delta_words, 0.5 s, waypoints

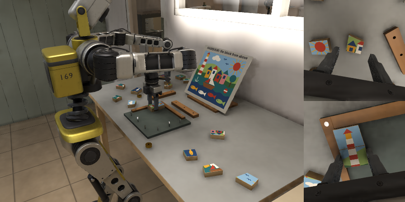R -21 565 1164, 0 100 0, 51 0 -86, 50. L 74 524 1485, 0 100 0, -28 0 -96, 63. Base. Camera 601, -2 42 91, 100 5 0

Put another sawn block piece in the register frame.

R up 4 cw 1 open 15 B500500500
